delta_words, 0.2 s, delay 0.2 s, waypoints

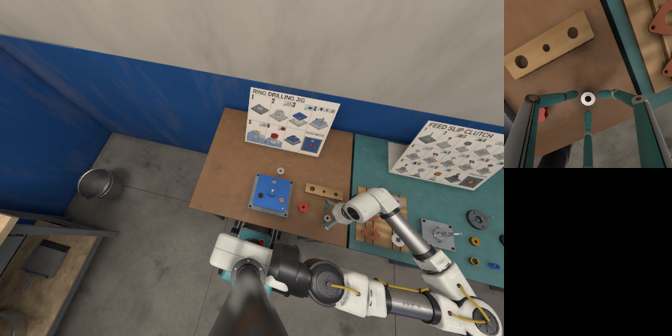R 358 917 101, 0 100 0, 33 0 -94, 44, tips 0 -29 199, 25 14 200, -25 14 200. Base. Camera 954, -1 93 36, 100 1 0

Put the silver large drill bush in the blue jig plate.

R down 14 tipaway 0 close 1t500501500i499500500m501499500 B500500500
